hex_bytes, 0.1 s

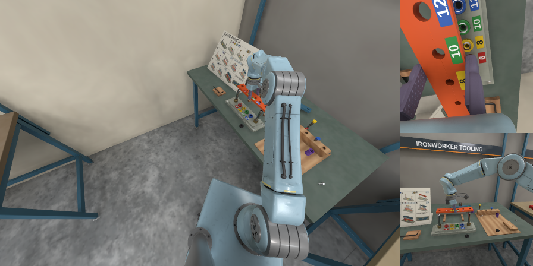R 299 544 609, 10 98 -18, -88 0 -48, 48. Camera 699, 0 84 54, 100 0 0

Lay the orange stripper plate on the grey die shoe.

7D883083B800800800798
